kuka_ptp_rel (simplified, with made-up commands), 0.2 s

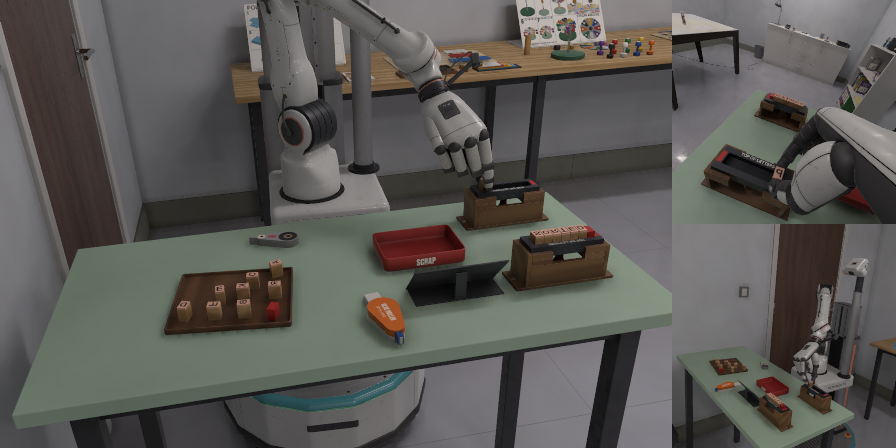R joints -47 -19 136 -42 30 69, 404 340 102, 1 34 -94, 100 4 3, 7, tips 22 46 176, 23 84 178, 9 64 89, -14 61 79, -31 60 72. Torso joints 352. Camera 1561 -75 610, -89 8 -45, 11 99 -5

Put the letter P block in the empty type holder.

PTP_REL {A1 0.26, A2 0.13, A3 0.12, A4 0.10, A5 -0.39, A6 -0.03}
GRIP(0.0)
